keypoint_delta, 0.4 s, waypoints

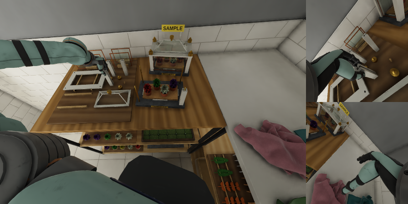R 400 205 145, 0 100 0, 14 0 99, 81, tips 13 -10 103, 18 89 104, 3 90 105. L -289 381 464, 0 100 0, 1 0 -100, 17, tips 13 -24 105, 20 -53 106, 6 -53 105. Base. Head 20 47. Camera 492, -5 83 55, 100 6 0

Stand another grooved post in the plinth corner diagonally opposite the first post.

R500500500500500500500500500t500500500i500500500 L509461500499500514503500484t501494499i500503499m500503499 B500500500 E499500
